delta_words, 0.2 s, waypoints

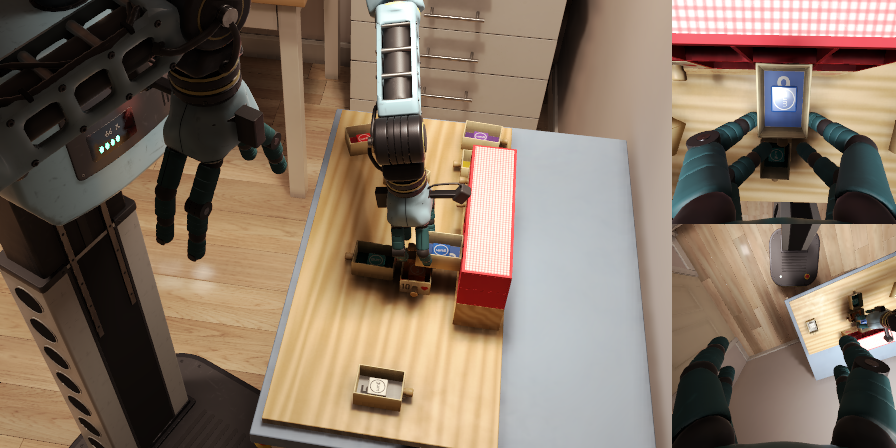R -112 561 542, 0 100 0, 53 0 85, 112, tips 19 -66 131, 19 66 131, -19 66 131, -19 -66 131. L 122 972 830, 17 99 -2, -16 1 -99, 45, tips 19 29 131, 19 -32 131, -19 -21 129, -19 22 129. Base. Camera 1873, 0 74 67, 100 1 0

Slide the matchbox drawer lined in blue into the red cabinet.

R right 0 tipaway 0 L right 17 near 3 close 15t500494499i500511498m500500500r500500500 B500500500
